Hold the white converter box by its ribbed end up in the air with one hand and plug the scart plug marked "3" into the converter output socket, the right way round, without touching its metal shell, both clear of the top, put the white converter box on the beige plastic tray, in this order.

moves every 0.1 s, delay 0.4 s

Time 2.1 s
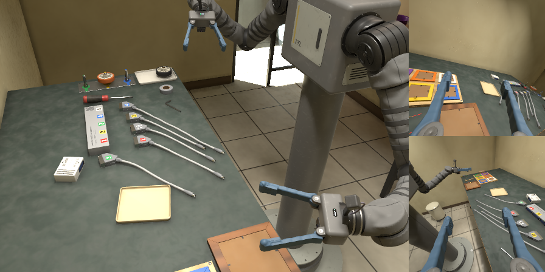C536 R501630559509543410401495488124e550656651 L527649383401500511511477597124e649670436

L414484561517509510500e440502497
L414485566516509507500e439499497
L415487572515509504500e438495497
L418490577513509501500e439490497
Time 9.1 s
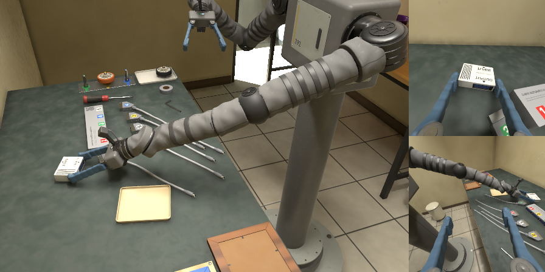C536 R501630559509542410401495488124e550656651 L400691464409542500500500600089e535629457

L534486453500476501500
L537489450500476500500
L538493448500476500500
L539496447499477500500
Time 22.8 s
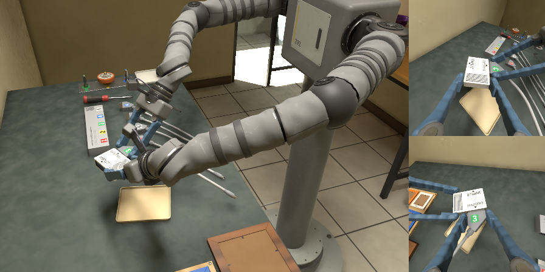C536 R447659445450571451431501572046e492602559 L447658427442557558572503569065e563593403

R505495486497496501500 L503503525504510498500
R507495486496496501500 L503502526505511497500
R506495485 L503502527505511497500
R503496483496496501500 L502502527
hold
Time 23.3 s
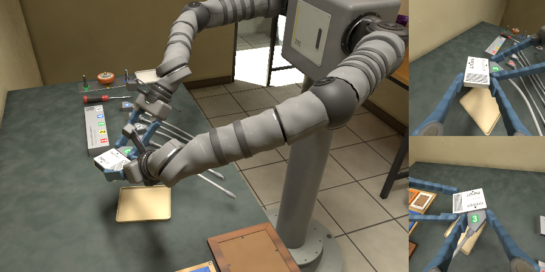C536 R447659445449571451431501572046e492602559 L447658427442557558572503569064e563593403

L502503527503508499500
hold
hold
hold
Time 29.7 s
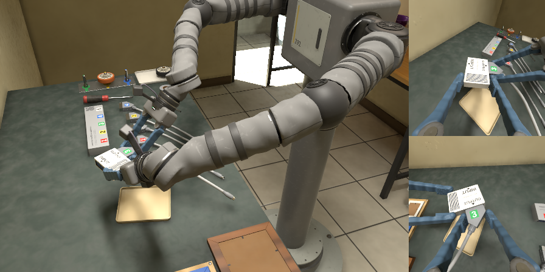C536 R448662446441571461445501583045e495596552 L447658427446556562576501565064e560596405

R503498492499497501500 L501501513501503499500
R502499495499498500500 L500501507501502500500
R502500498499499500500 L499500503501500500500e497498502
R501500499 L499500501500500500500
R501500500500500499500 L499500499500499500500
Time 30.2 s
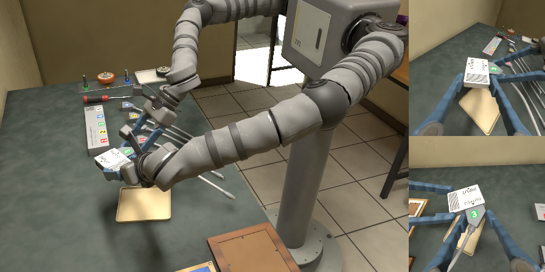C536 R448662446442571460445501583045e495596552 L447658427445556562576501565064e560596405

hold
L499500498
hold
R501500501
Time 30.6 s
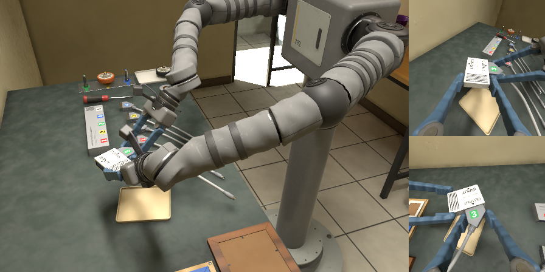C536 R448662446441571460445501583045e494597552 L447657427445556562576501565064e560595405

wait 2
R501500501499500500510
R501500501500500500508
hold
R501500500500500500500 L499500499500499501500
L500500500
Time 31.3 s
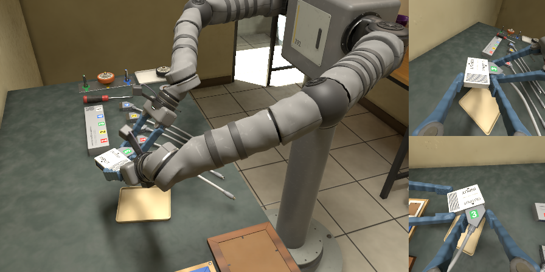C536 R448662446442571460445501583045e494597552 L447658427446556562576500565064e560595405

hold
R502495502
R506487505
R512475510
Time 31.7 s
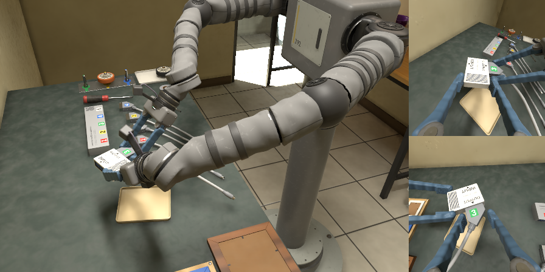C536 R448662446442571460445501583054e494596553 L447658427445556562575501566064e560595405

R518464515
R523459523 L506499499
R526460531 L516499497
R526467536 L529504495501499500500
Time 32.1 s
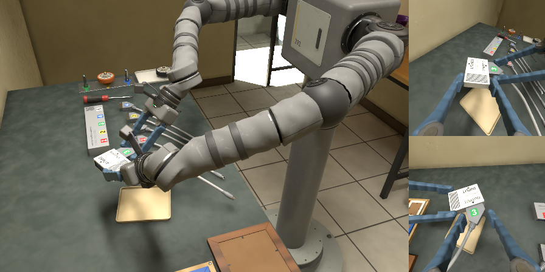C536 R450660447442571460445502583054e494596553 L447658427445556562575501566064e560595405

R524475535 L540515494502499501500
R520482530 L539530495503499501500
R515488523 L528546496
R509493516 L514554498
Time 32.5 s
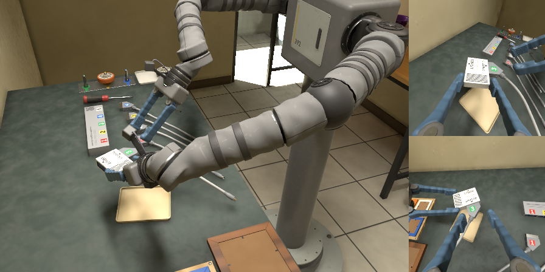C536 R457647454441570460445502583054e491586561 L450658426444556562575502566064e562594404

R504497509 L505554499e492531508
L502544500
L501532500
L500521500
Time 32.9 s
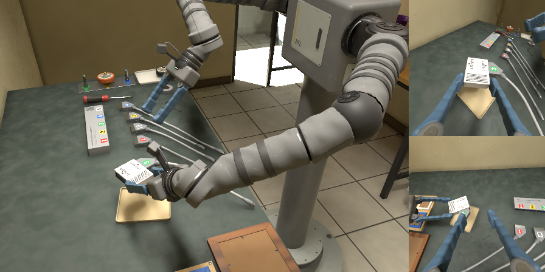C536 R464640464442570460445502583054e489579571 L461668424443554562574501567064e573597396

hold
L500504500
hold
hold
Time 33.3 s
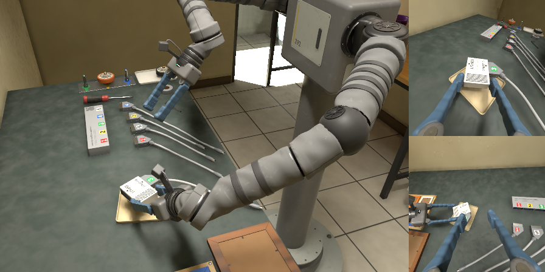C536 R464640466442571460445502583054e489577573 L462683424443554562574500567064e571607399

hold
hold
L500505500500501500500
L500510500
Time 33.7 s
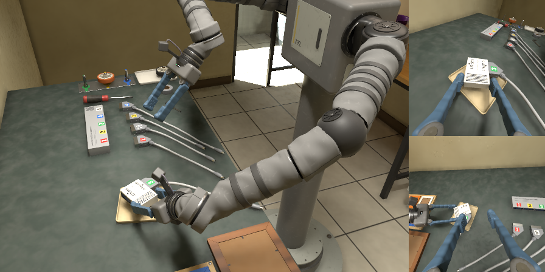C536 R464640466442571460445502583054e489577573 L462685424443554562574501567064e570609399

L500514501
L500513501
L500510500
L500508500
hold
L500502500
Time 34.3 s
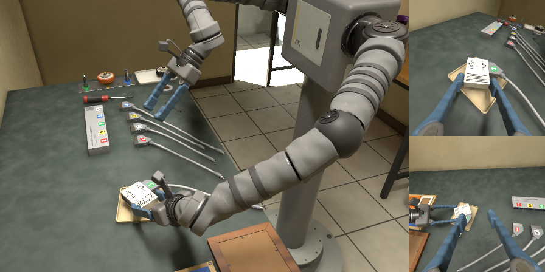C536 R464640466442571460445502583054e489577572 L462687424444554563575501566064e569611400

hold
hold
L500501500500500500510
L500501500500500500509
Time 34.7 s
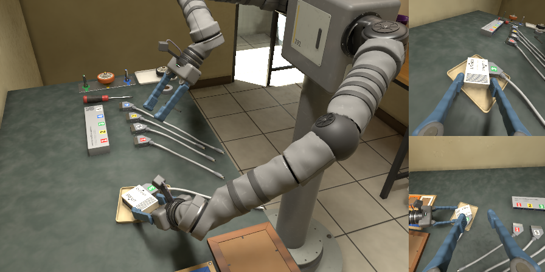C536 R464640466442571460445502583054e489577572 L462690424444554563575501566064e568613402

hold
hold
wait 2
L501496499
L502489498
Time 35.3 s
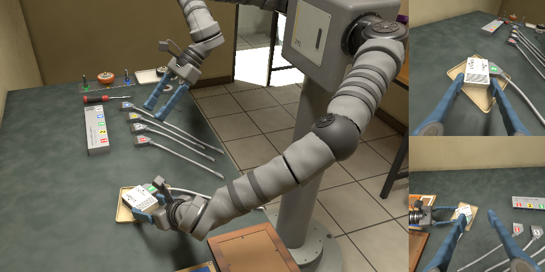C536 R464640466442571460445502583054e489577572 L462691424444554563575501567070e568613402

L507476495500500500526
L513461494
L522451494
L531448497e539459475
L535456500
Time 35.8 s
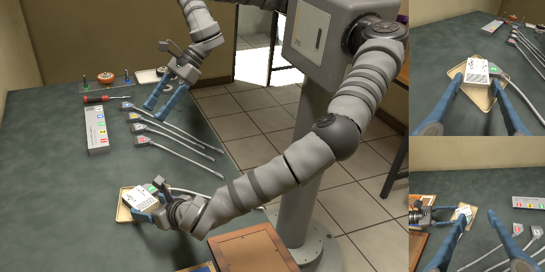C536 R464640466442571460445502583054e489577573 L462690424444554563575501567073e569613401

L534468504
L526481505
L515491504
hold
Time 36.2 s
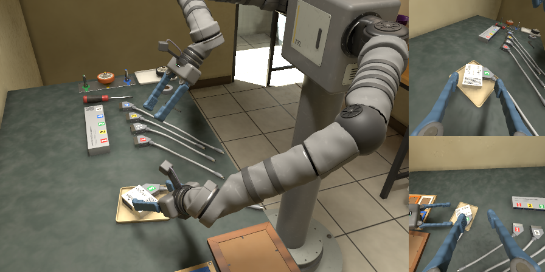C536 R464640466442571460445502583054e489577573 L468675422443554562574501567099e579602394

hold
hold
hold
L500500500
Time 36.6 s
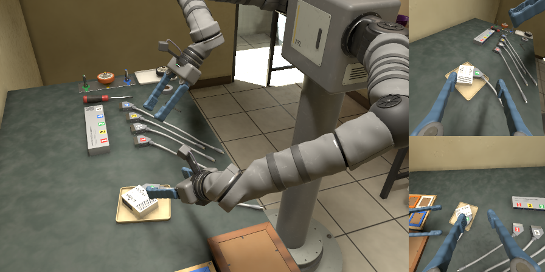C536 R464640466442571460445502583054e489577573 L478667423443554562574501567099e589595389

hold
hold
hold
hold
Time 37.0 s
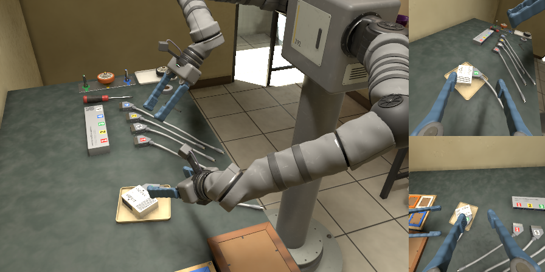C536 R464640466442571460445502583054e489577572 L478667424444554563575501567099e589595389

hold
hold
hold
hold
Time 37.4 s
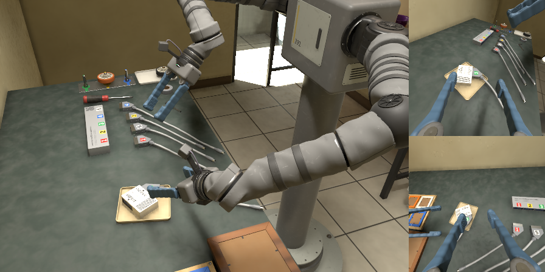C536 R464640466442571460445502583054e489577572 L478667424444554563575501566099e589595389

done
